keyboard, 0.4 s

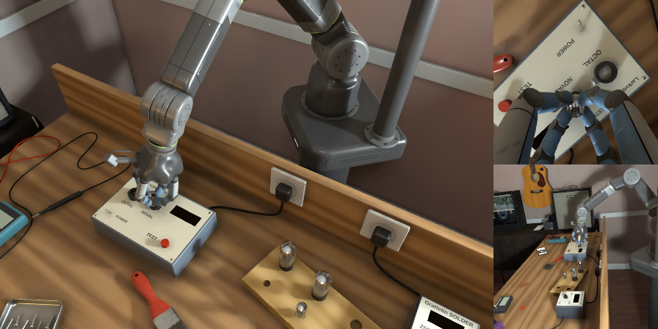R -217 698 548, -27 96 -7, 47 19 86, 15, tips 0 -17 146, 16 0 146, 1 15 146, -15 0 146. Camera 794, -1 74 68, 100 1 0

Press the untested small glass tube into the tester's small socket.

> f6 x15 thumb 0 6 -5 index -8 0 -9 middle 0 -8 -9 ring 8 0 -9
